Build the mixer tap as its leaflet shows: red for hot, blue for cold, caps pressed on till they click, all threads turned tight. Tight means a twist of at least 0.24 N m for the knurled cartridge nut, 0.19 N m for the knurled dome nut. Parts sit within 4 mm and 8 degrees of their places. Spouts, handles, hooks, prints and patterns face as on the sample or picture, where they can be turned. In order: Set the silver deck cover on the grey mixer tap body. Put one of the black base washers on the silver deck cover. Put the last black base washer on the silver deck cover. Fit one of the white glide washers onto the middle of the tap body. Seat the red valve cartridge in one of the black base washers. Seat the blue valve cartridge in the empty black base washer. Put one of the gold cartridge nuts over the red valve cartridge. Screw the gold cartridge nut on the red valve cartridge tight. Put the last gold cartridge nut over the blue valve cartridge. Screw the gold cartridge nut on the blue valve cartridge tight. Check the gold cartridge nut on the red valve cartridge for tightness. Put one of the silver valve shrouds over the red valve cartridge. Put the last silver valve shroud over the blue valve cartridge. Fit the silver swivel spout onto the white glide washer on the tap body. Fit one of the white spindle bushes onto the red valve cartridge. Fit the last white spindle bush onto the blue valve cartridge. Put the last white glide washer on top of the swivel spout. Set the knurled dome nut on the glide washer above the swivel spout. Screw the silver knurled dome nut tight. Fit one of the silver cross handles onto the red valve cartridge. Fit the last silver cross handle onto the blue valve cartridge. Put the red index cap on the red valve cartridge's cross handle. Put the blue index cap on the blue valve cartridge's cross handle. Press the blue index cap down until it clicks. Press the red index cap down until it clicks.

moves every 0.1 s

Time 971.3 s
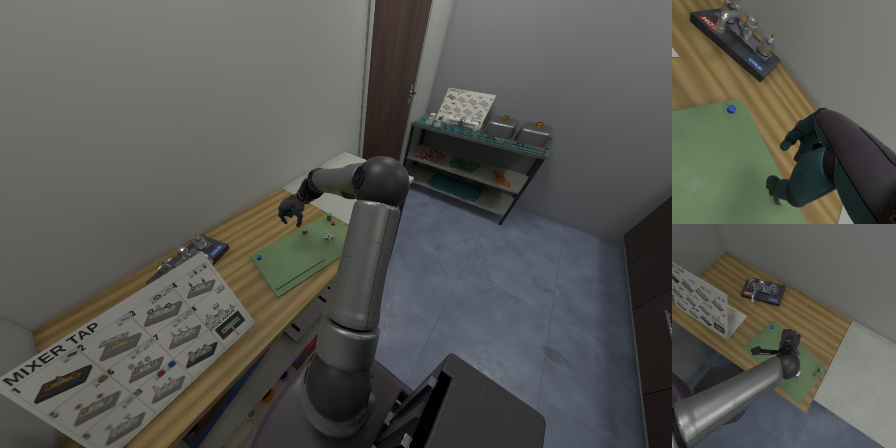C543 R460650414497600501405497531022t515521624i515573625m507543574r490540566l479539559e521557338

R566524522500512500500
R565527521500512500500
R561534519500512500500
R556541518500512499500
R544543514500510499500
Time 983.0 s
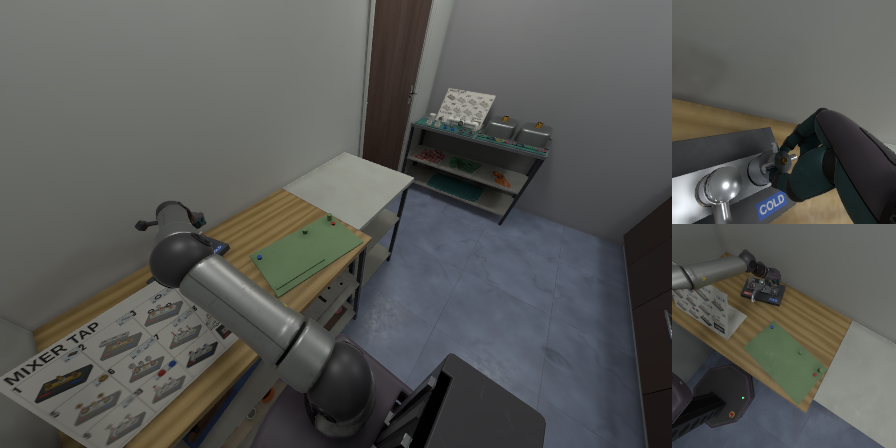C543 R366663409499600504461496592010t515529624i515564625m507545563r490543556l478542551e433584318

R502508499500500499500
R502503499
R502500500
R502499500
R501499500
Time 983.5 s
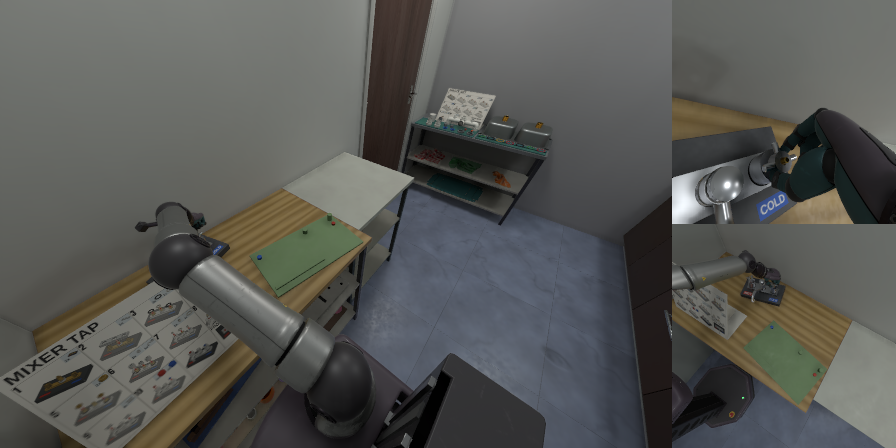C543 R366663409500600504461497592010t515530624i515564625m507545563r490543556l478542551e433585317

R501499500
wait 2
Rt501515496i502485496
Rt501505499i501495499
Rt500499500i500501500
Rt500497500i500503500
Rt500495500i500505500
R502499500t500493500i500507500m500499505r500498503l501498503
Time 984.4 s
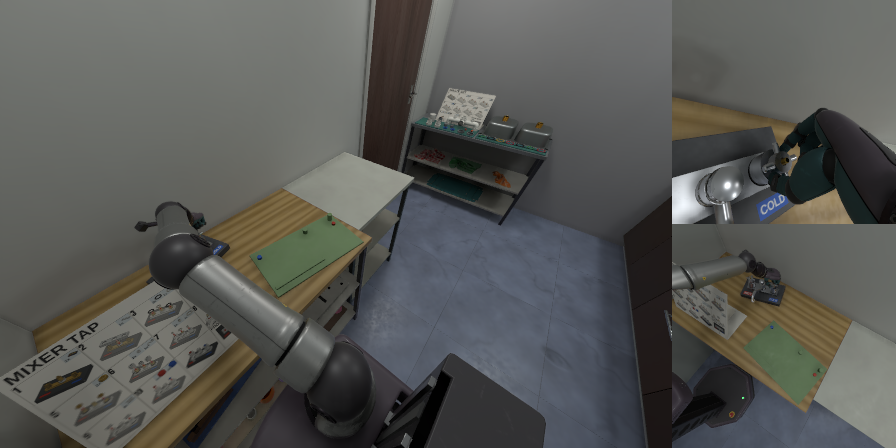C543 R366663409500600504461497592017t515525624i515569626m507544563r490543556l478542551e433585317

Rt500495500i500505500m500498507r500496505l500499503
Rt500498500m499499509r500499505l500499504
Rr500500503l500499502
Rm500501504r500500502l501498504
R501497499r500500502
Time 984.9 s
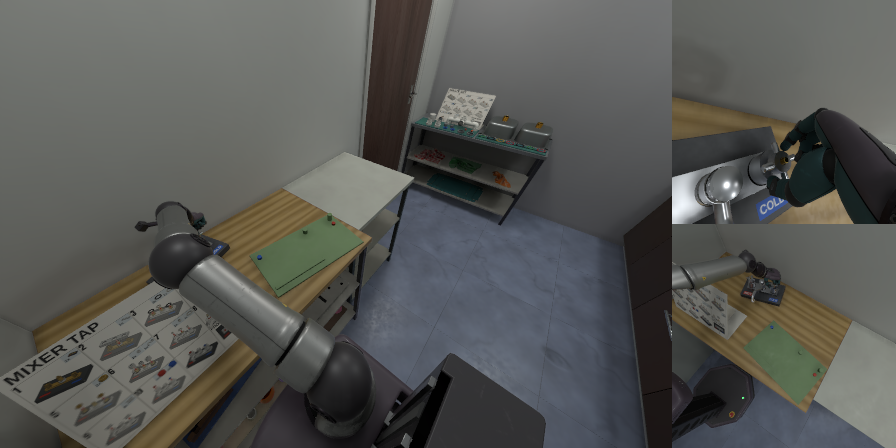C543 R366663409500600504461497592022t515521624i515573626m506543573r490541562l478539557e433584317

R501488499r500500502l501499503
R501478499r500500502
R501478500r500500502
Rr500500502l500501501
hold
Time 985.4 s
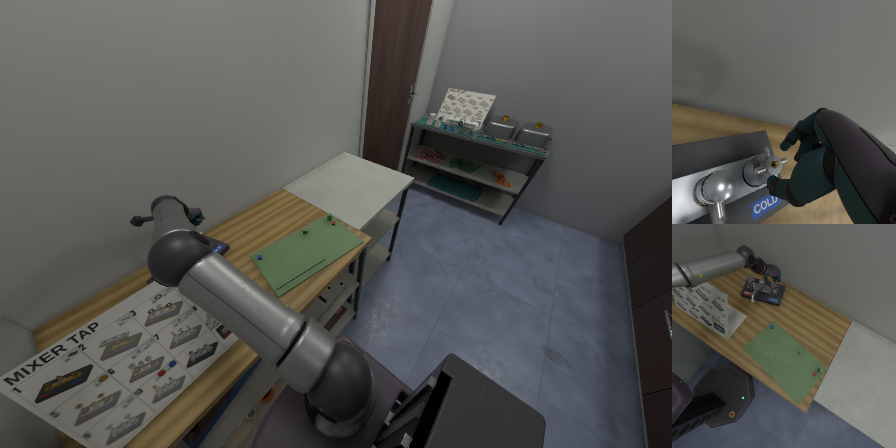C543 R366657409500600504461497592022t515521624i515573626m507544574r490541565l479539559e434582317

hold
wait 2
Rt500497501i499504501
Rt500487502i499515502
Rt500475500i500526499
Rt501472498i501526497
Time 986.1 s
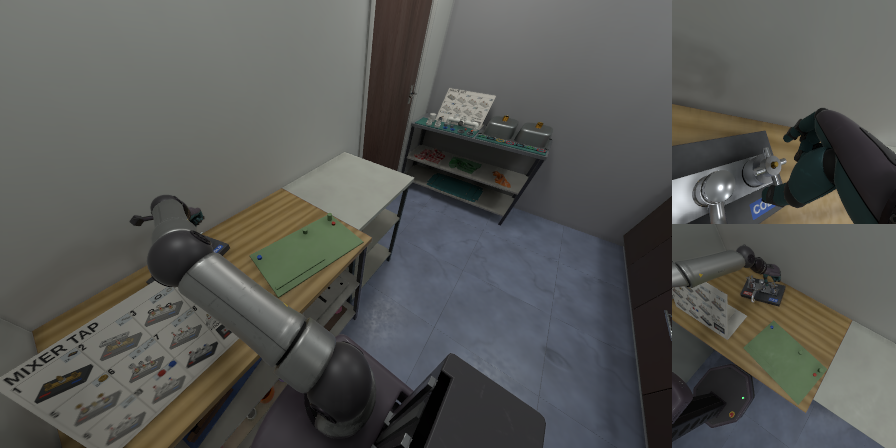C543 R366657409500600504461497592043t514508626i514589627m507544574r490541566l479539560e434582317

Rt501480497
hold
hold
Ri500501500
hold
R502499500t500504501i500496501
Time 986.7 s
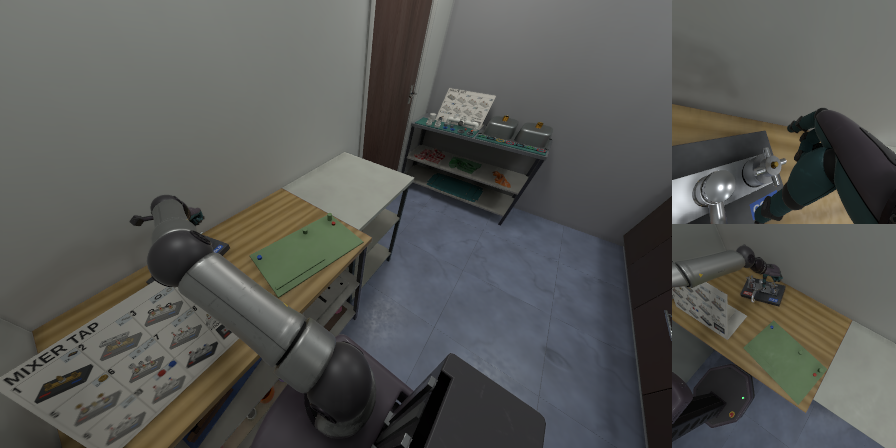C543 R366657409500600504461497592071t515488623i515605624m507544574r490541566l479539560e434582317

R513496503500502500500t500515501i500489502
R528492508500505500500t500515500i500488501
R546491514500508500500t500512496i500493499
R559493519500510501500t500509491i500496498
R567496521500511501500t500511484i500492488
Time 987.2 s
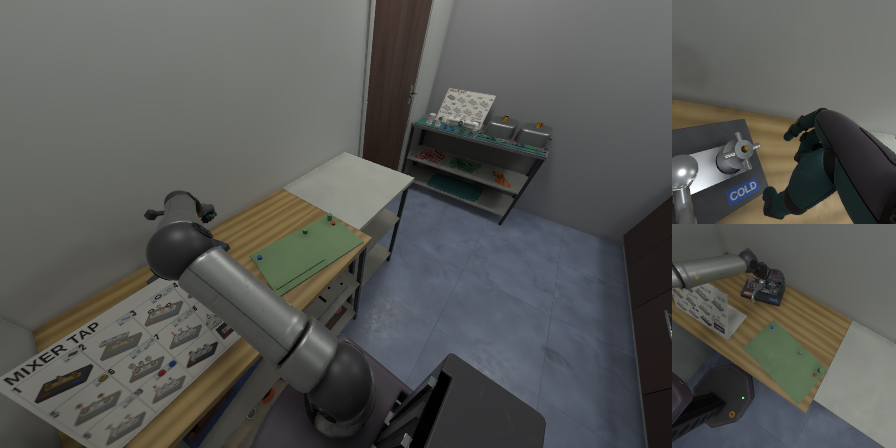C543 R377655412500600504467497594044t516508620i515590625m507544574r490541566l479539560e437576316

R571499522500512500500t500510486i500489482
R572501521499512500500t501511491i501491484
R573503522499513500500t501510497i501491493
R572503522499512500500t500505499i501491499
R573504522500512500500i501495500
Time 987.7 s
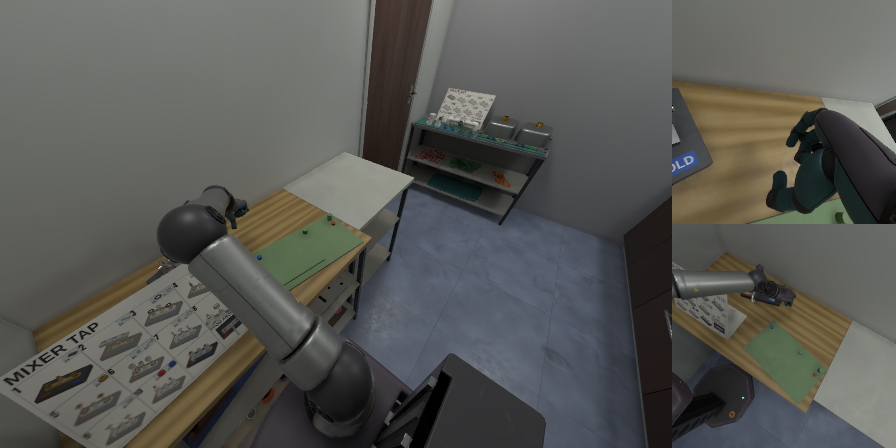C543 R407656422500600503485497599019t517523606i517571608m507544574r490541566l479539560e444568319

R572505522500512500500i501496500
R572506521500513500500i500498500
R572507521500513500500t501502500
R571508521500512500500i500497499
R571508521500512500500t501500500i500500499
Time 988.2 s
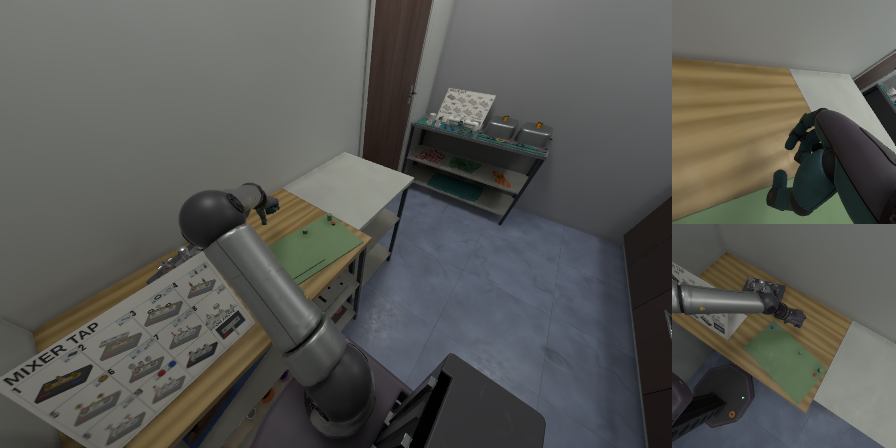C543 R432658429501600503500497600016t517525606i517568608m507544574r490541566l479539560e451565324

R571509522500512500500t500501500i500501500
R571510521500512500500
R571511521500512500500e517507523
R571512521500512500500
R571513521500512500500
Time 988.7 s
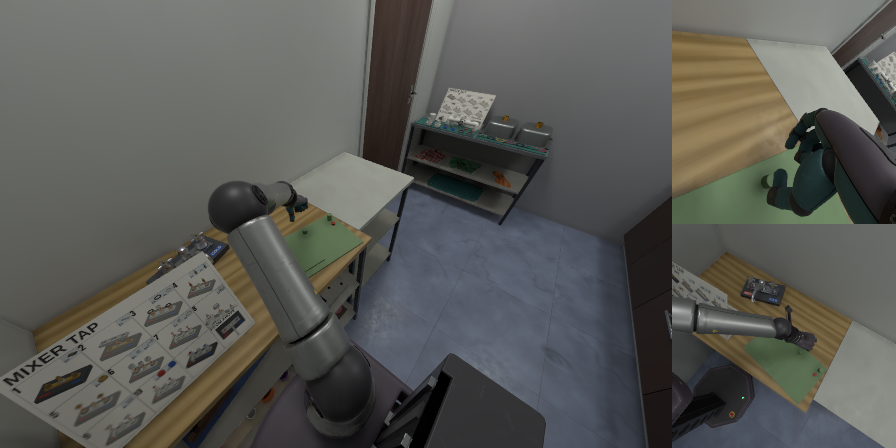C543 R459662438501600502516498599016t517526606i517569608m507544574r490541566l479539560e459566333

R570515521500512500500
R570516521500512500500
R569519520500512500500
R568523520500512500500
R560528518500511501500
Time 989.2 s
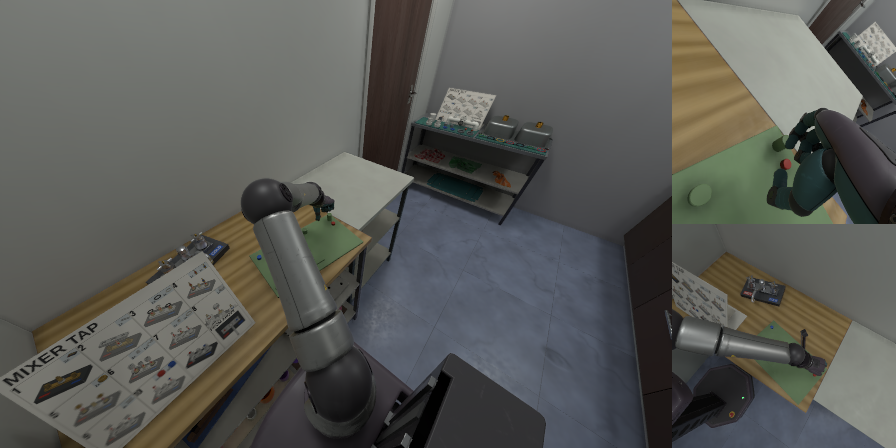C543 R483668445501600502531498595016t517526606i517569608m507544574r490541566l479539560e466571342

R550533514500510501500
R534528509500507500500
R519518504
hold
R503501500501501500500
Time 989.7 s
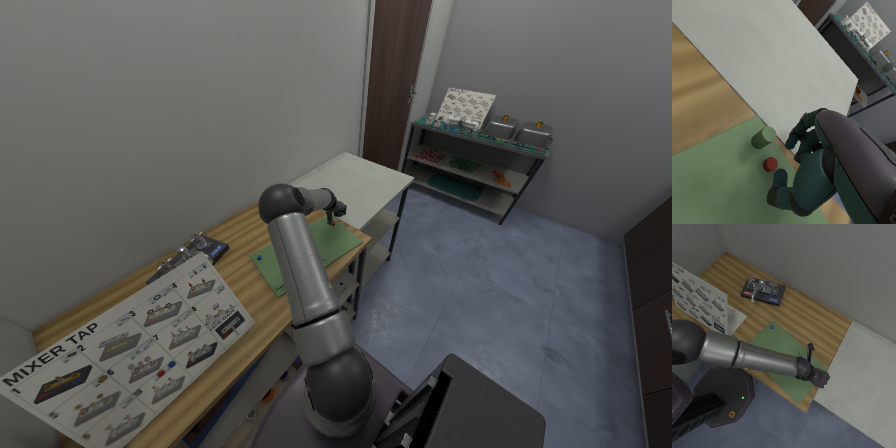C543 R497678449501600501540499592016t517526606i517569608m507544574r490541566l479539560e470579350

R501499499
hold
hold
R499502499
R499506499
R499513499
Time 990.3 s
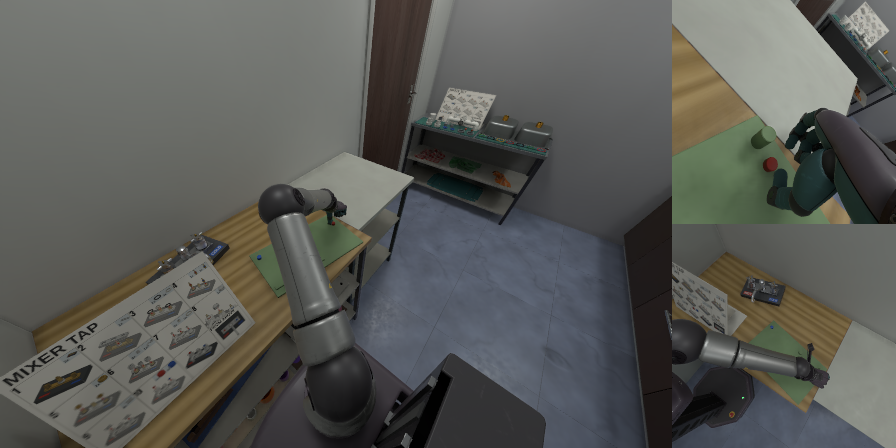C543 R497678450501600502540498591016t517526606i517569608m507544574r490541566l479539560e470579350

R499520499
R499522499
R500519499
R500513498
hold
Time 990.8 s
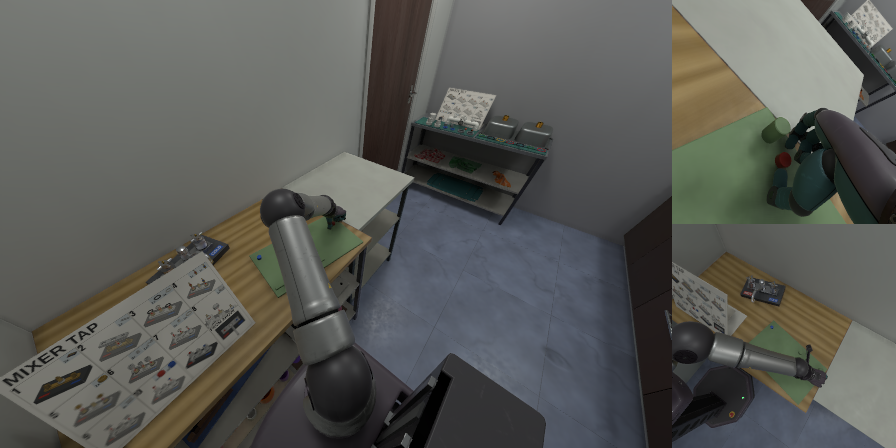C543 R496686450501600502540498591016t517526606i517569608m507544574r490541566l479539560e470584352

hold
hold
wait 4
R499499498
hold
hold
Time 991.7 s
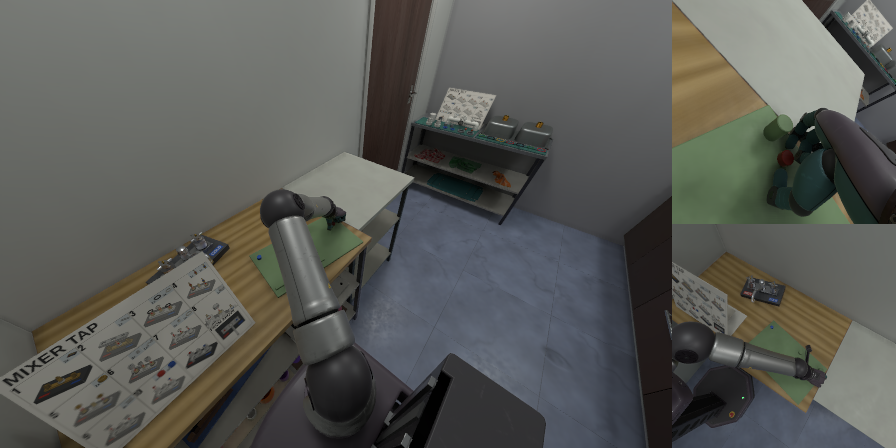C543 R496687449501600502540498591016t517526606i517569608m507544574r490541566l479539560e469584352

hold
hold
Rt500505500i500495500
R501499499
Ri501495500
Ri501495500
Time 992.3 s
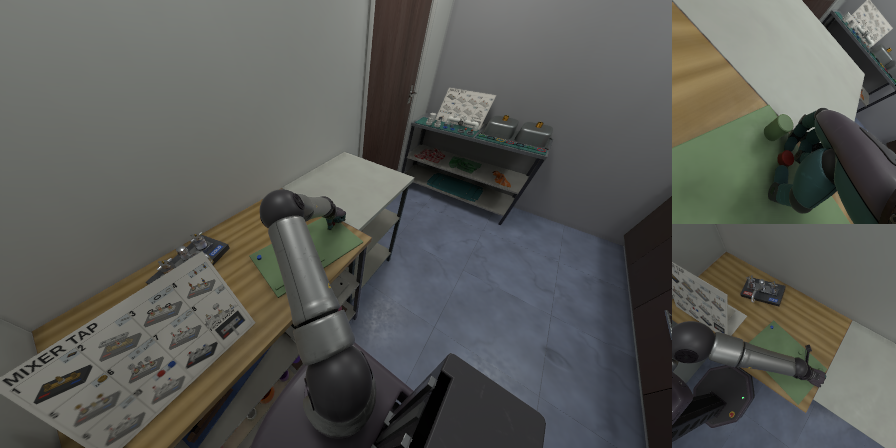C543 R496687449501600502540498591009t517530606i518564608m507544574r490541566l479539560e469584352

Ri500495500
Rt500502500i500495500
Rt500499499i500499499
Rt501502498i501498498m500500498r500500498l500500498
R500498499t501503498i501497498m500500497r500500497l501500497
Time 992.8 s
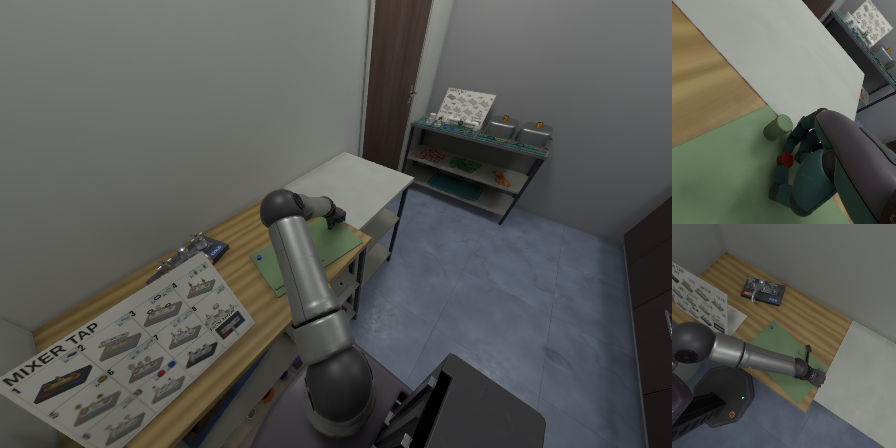C543 R496687449501600502540498591007t517530606i518561608m507544574r490541566l478539560e470584352

R500492499t501505499i501496499m500500497r500500497
R500485499i500495499m500500497r500500497l501501497
R500479499m500500497r500500497
R500476499t499501500i500497499m500500497r500500497l500500498
R500477499m500500497r500501498l500500498
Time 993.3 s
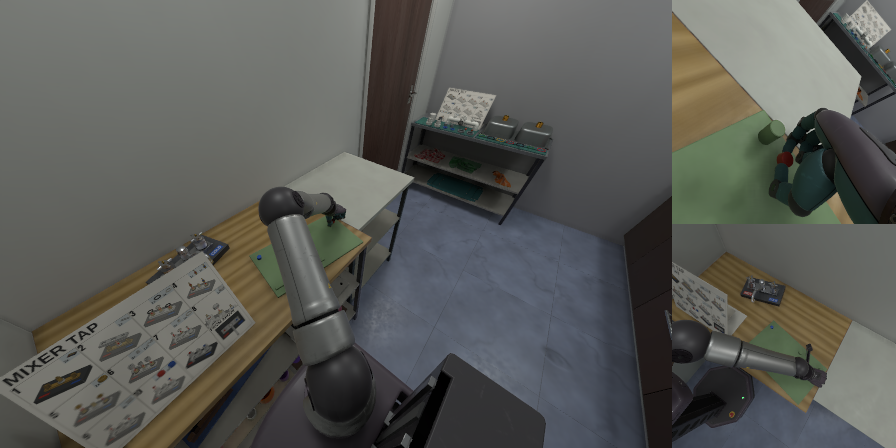C543 R496682449501600502540498591005t518532606i518561608m507544568r490541560l479540555e470581350

R500480499m500500499
R500486499
Rt500501499m500500501r500500501l500500501
hold
hold
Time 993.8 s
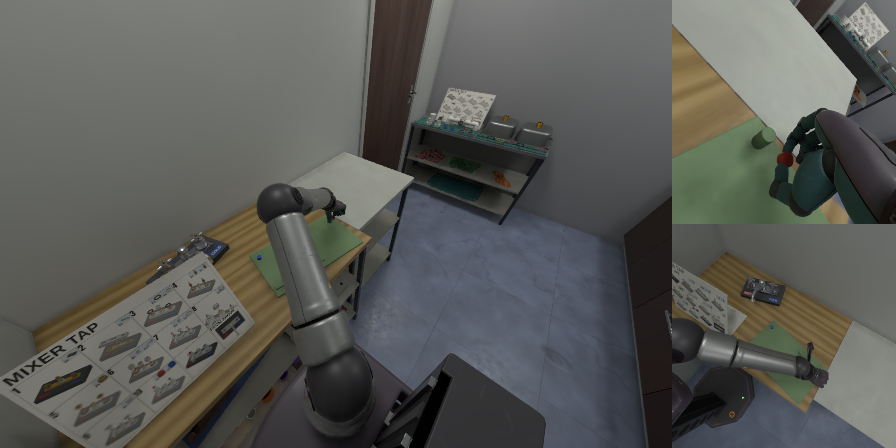C543 R496677449501600502540498591005t518532606i518561608m507544567r490541560l478540554e470578349

hold
R498491498500498500500
R493482495500497500500
R480470488500493500500
R465463480500490500500
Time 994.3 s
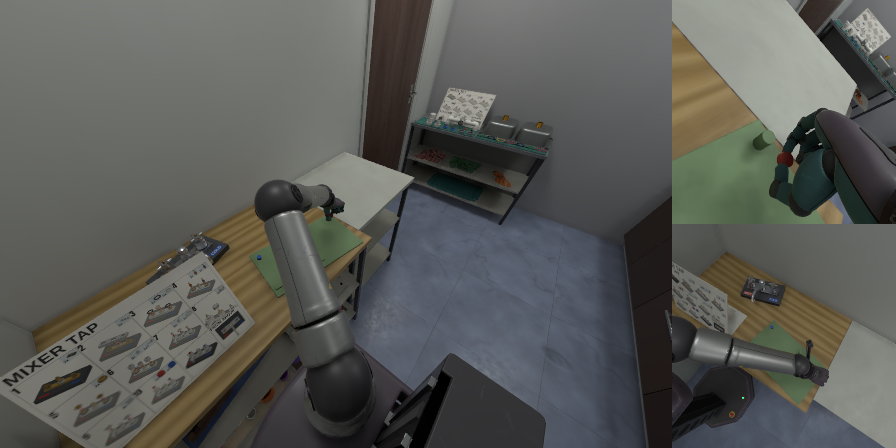C543 R493671447501600502536498593005t518532606i518561608m507544567r490541560l478540555e470575347

R451462474500487500500
R443466470500486500500
R439472468500485500500
R436477467500484500500
R435480466500484500500
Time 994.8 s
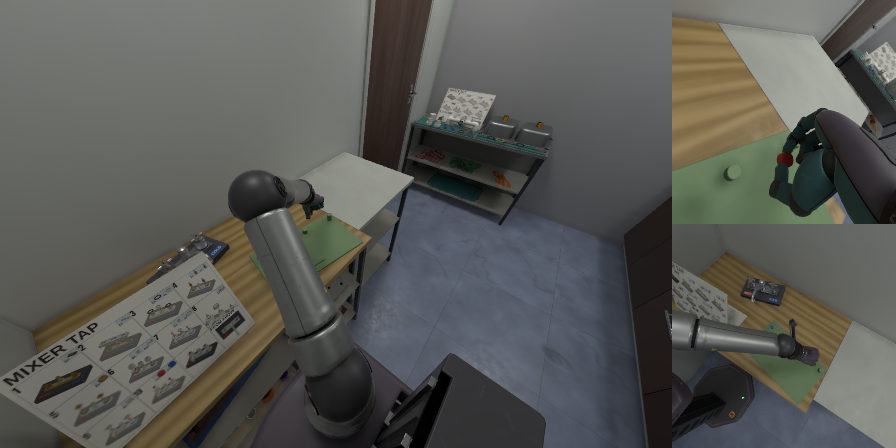C543 R473661438500600502518498598005t518532606i518561608m507544567r490541560l478540555e468563336

R435482466500484500500
R435484465500484500500
R435486465499484500500
R434488465499484500500
R434489466499484500500
